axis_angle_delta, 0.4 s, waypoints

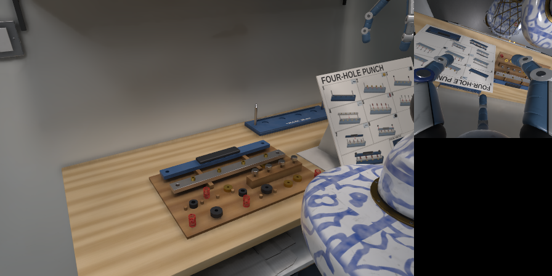R 307 -224 369, 0 0 -100, 23 97 0, 114, tips 0 -66 147, 56 32 147, -56 32 147. Base. Camera -134 492 488, 80 -40 -44, -46 -89 -4

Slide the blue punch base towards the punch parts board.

position: 2.1 5.1 -4.6; rotation: 0.03 -0.01 -1.00 13.2; gripper: 8.7; thumb: 0.0 1.1 0.0; index: -1.4 -0.9 0.0; middle: 1.4 -0.9 0.0
base: 0.1 0.0 0.0
